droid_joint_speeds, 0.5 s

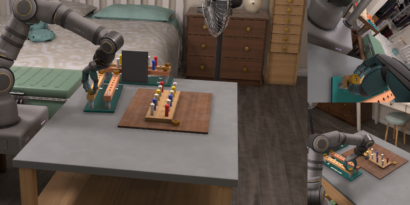R joints -46 24 -51 98 37 101 -154, 372 86 79, 1 1 -100, -79 61 0, 23, tips 13 21 104, 18 57 106, 4 57 105. Torso joints 365. Base. Camera 834 -1588 662, -13 93 -34, 99 15 2

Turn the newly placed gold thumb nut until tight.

[-0.22, -0.56, -0.22, 0.53, 0.17, -0.76, 1.07, 0.95, 0.002, 0.021, -0.006, -0.002, -0.016, -0.005, 0.000, -0.005, -0.003, 0.000, 0.000, 0.000, 0.000]
